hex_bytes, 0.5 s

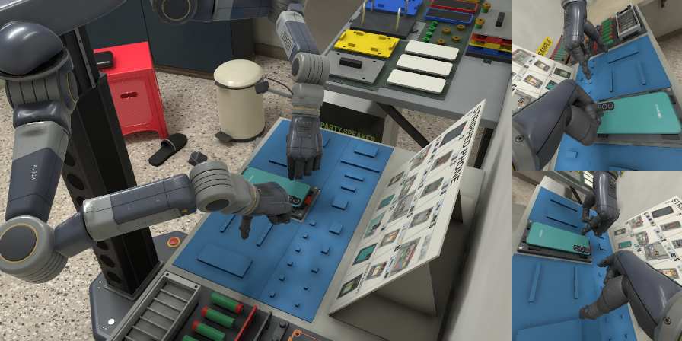R -14 760 680, 0 99 10, 81 -6 59, 63, tips 16 -5 124, 15 102 125, 6 43 74, -10 41 66, -21 39 60. L 47 767 820, -9 99 -4, 9 5 100, 0, tips 21 -44 81, 17 -47 124, 6 -44 74, -10 -40 66, -22 -39 60. Base. Camera 834, -3 67 74, 100 5 0

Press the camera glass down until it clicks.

A0D6486B47D67F59A64327ED7F68097FA8217FD8008008008008008008008008007A3D706658257D2611FFF80080080080080B7F4800800800800800800800800800800800800
